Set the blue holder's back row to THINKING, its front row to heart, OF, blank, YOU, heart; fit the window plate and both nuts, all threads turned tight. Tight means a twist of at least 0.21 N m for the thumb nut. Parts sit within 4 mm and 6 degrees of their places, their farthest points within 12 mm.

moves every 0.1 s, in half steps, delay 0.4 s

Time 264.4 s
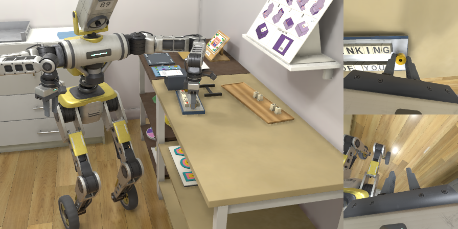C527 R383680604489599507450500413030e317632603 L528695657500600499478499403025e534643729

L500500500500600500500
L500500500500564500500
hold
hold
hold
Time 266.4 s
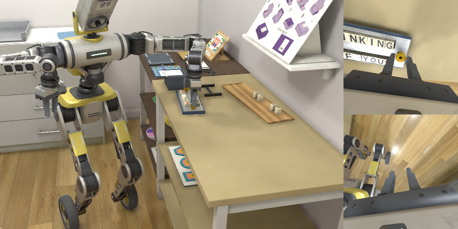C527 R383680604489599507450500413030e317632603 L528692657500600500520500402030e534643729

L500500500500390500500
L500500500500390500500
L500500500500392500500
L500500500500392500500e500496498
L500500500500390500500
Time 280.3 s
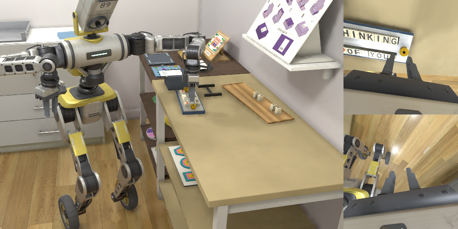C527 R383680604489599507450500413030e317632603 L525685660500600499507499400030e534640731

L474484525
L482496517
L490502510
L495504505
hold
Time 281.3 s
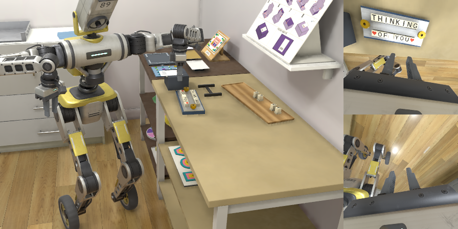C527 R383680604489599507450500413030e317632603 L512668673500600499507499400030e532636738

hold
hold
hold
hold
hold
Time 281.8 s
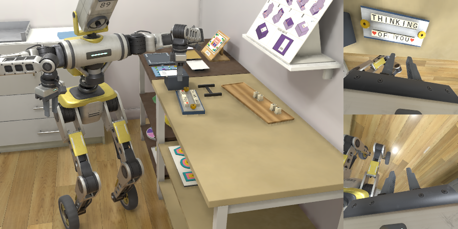C527 R383680604489599507450500413030e317632603 L512668673500600500507499400030e532636738

hold
hold
hold
hold
hold
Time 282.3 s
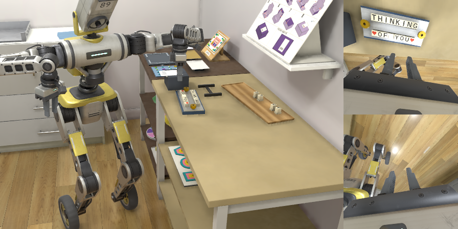C527 R383680604489599507450500413030e317632603 L512668673500600500507499400030e532636738

done
